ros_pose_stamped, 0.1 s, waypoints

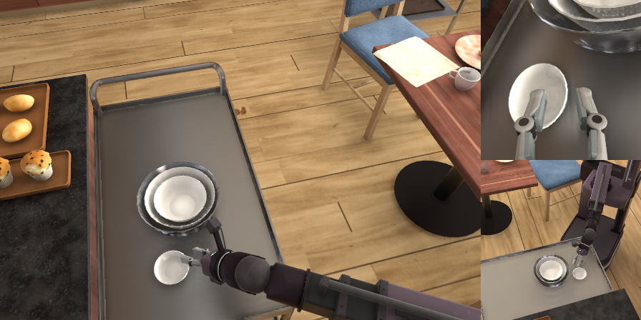R 766 133 915, 84 0 -55, -24 -90 -37, 26. Camera 491 375 1757, 30 -51 -80, -86 -51 0
pose: {position: {x: 0.7656, y: 0.1327, z: 0.9148}, orientation: {x: -0.857, y: 0.201, z: -0.462, w: 0.109}}
gripper: {position: 0.0260}

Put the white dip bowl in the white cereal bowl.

pose: {position: {x: 0.7653, y: 0.1318, z: 0.9115}, orientation: {x: -0.860, y: 0.204, z: -0.455, w: 0.111}}
